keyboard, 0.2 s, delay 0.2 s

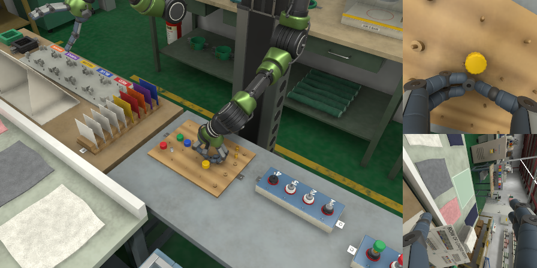R -481 495 994, -71 44 -55, -35 -90 -27, 126, tips 0 -75 146, 12 74 147, -12 74 147. L 20 895 801, 0 100 0, -94 0 35, 12, tips 0 15 129, 12 -13 131, -12 -14 131. Base. Camera 897, -1 69 72, 100 1 0

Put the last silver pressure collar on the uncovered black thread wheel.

L> d28 r14 s16 q7 x3
